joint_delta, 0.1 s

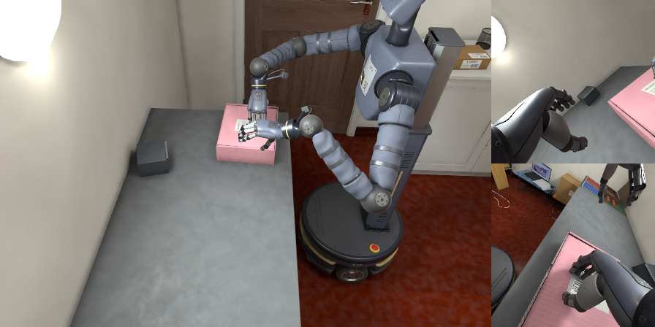R joints 68 21 -70 87 87 -72 -21, 498 23 897, -14 -7 -99, 12 99 -9, 41, tips 15 20 124, 21 74 125, 4 78 126, -13 75 122, -28 77 109. L joints 13 48 -2 130 36 -63 24, 536 276 1007, 49 -10 -87, -85 17 -50, 69, tips 15 -4 124, 21 -89 125, 4 -89 125, -13 -89 122, -27 -92 108. Torso joints 664. Base. Camera 519 1270 1879, 3 -71 -70, -100 -5 1

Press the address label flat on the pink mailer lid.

R503486498459503494478502t500501500i500500500m498503502r500500500l500499500 L503499497496501501499499t500500500i500500500m500500500r500500500l499500500 B500500500
